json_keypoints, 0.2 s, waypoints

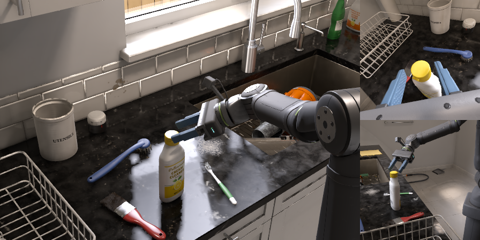R 374 -446 227, 86 -4 -50, -5 -100 0, 55. Camera 270 555 931, 8 -83 -55, -99 -11 2
{"arm": {"points": [270.1, -440.5, 287.3, 375.6, -408.0, 227.0, 371.9, -483.3, 227.1]}}

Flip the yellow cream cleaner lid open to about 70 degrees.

{"arm": {"points": [281.8, -440.1, 283.3, 387.2, -410.6, 223.0, 383.7, -480.2, 223.1]}}
